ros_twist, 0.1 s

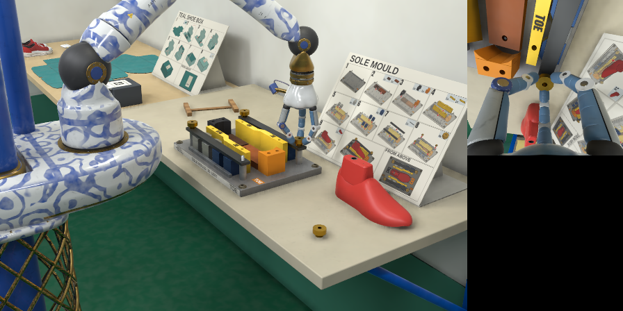R 568 -111 914, -1 0 -100, 97 -25 -1, 23, tips 0 -20 147, 16 9 146, -18 9 146. Base. Camera -317 -1254 1487, 47 79 -40, 85 -52 -1

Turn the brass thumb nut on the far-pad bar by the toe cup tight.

twist: {linear: {x: 0.000, y: 0.000, z: 0.000}, angular: {x: 0.01, y: 0.01, z: -2.22}}
gripper: {position: 0.008}
thumb: {thumb_x: 0.000, thumb_y: 0.000, thumb_z: 0.000}
index: {index_x: 0.000, index_y: 0.000, index_z: 0.000}
middle: {middle_x: 0.011, middle_y: -0.001, middle_z: -0.007}
cmd_vel: {linear: {x: 0.000, y: 0.000}, angular: {z: 0.00}}
